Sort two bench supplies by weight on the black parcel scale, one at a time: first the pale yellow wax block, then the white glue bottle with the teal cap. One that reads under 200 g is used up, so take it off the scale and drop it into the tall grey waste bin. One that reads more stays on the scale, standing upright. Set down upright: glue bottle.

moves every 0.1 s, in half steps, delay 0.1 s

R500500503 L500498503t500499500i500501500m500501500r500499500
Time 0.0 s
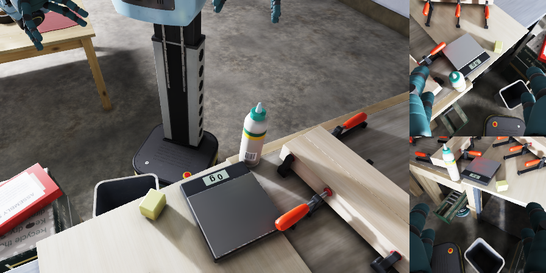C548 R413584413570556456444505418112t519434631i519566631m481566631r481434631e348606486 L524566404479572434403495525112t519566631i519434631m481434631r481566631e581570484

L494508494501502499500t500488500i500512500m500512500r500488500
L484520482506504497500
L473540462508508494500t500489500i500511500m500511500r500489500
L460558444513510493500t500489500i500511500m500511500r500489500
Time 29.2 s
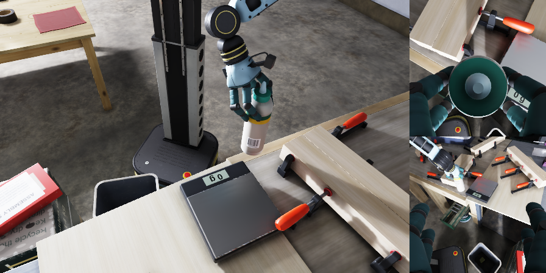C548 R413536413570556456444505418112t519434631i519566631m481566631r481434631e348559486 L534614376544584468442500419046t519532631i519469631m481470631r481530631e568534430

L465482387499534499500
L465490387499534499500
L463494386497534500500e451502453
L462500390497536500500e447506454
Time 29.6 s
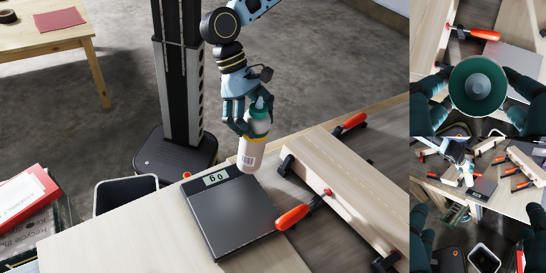C548 R413536412570556456444505418112t519434631i519566631m481566631r481434631e348559486 L529611357538584461428501431046t519532631i519469631m481470631r481530631e562535424

L463508394497536500500
L469520414497530500500
L478534445
L487534473
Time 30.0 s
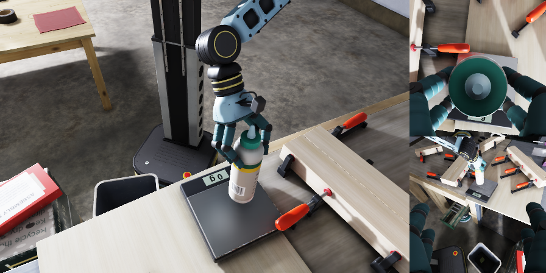C548 R413536413570556456444505418112t519434631i519566631m481566631r481434631e348559486 L523613338529584455415501447046t519532631i519469631m481470631r481530631e553536417

hold
hold
hold
hold
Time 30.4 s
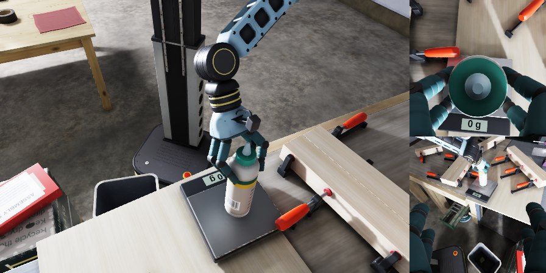C548 R413536413570556456444505418112t519434631i519566631m481566631r481434631e348559486 L521618334528584453414500449046t519532631i519469631m481470631r481530631e550539415

L499496504
L499498504500500500500
L499508504503500500500
L499518504506500503500
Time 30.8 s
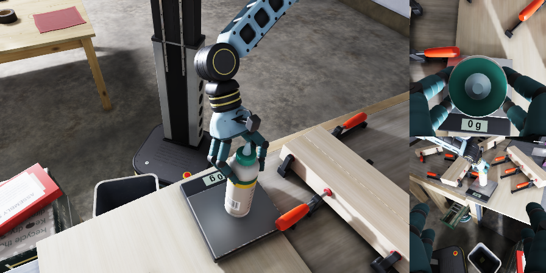C548 R413536413570556456444505418112t519434631i519566631m481566631r481434631e348559486 L521619334527584453414500450046t519532631i519469631m481470631r481530631e550539415

L499522504
L497520503
L499512504
hold
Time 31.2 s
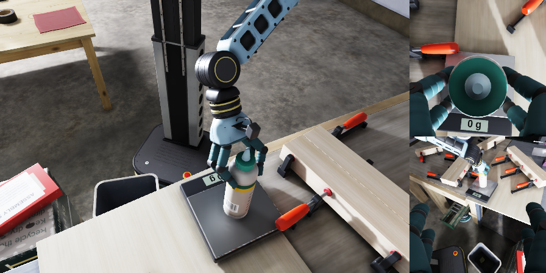C548 R413536413570556456444505418112t519434631i519566631m481566631r481434631e348559486 L521623334526585455414500450046t519532631i519469631m481470631r481530631e548540414

hold
hold
hold
L500502503t500486497i500522493m500523493r500478493
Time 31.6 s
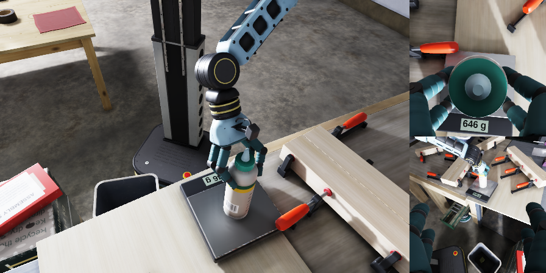C548 R413536413570556456444505418112t519434631i519566631m481566631r481434631e348559486 L521623334527585455414500450046t519532631i519469631m481470631r481530631e548541414

Lt500495500i500508499m500508499r500492499
L500502503t500501500i500499500m500499500r500501500
Lt500503500i500497500m500497500r500503500
Lt500505500i500495500m500495500r500505500
